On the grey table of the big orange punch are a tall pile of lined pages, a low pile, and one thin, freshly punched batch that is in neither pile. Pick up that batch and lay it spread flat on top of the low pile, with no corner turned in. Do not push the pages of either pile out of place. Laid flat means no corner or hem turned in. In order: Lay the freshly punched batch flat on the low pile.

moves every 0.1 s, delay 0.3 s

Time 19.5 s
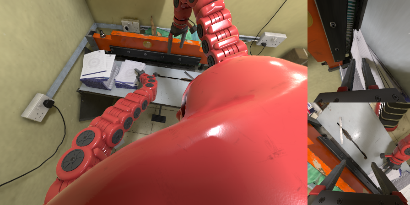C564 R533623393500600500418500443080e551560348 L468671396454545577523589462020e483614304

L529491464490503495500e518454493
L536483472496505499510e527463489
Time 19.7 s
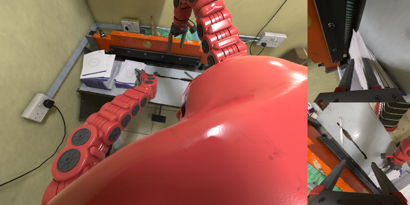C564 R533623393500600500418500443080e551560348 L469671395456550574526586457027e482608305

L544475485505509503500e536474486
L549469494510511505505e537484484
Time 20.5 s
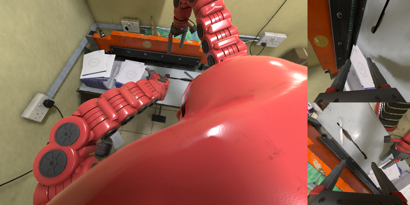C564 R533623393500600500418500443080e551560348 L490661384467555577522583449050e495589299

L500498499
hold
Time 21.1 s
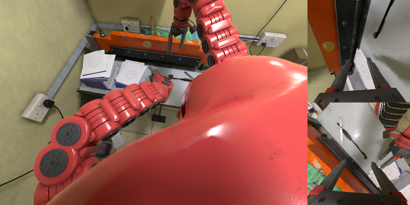C564 R533623393500600500418500443080e551560348 L495658385469550581518587453050e497590297

hold
hold
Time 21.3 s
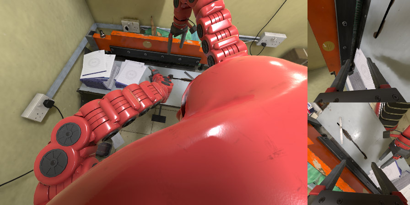C564 R533623393500600500418500443080e551560348 L495658385469550581518587453050e497590297

hold
hold
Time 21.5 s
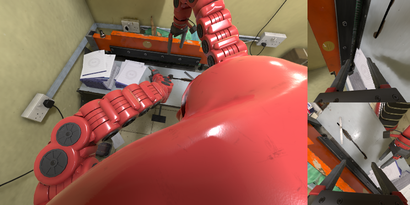C564 R533623393500600500418500443080e551560348 L495658385469550581518587453050e497590297

done
